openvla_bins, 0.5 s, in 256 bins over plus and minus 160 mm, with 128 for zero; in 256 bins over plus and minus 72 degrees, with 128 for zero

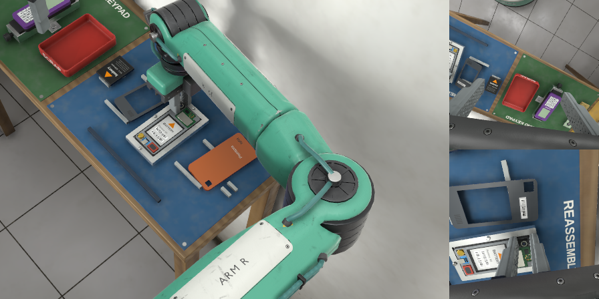R -81 -88 1073, -6 49 87, 72 -58 38, 17. L -327 -216 891, -6 49 87, -87 -44 19, 110. Camera 919, 6 -49 -87

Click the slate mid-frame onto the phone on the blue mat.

126 121 116 129 126 123 132 128 128 128 128 128 128 255
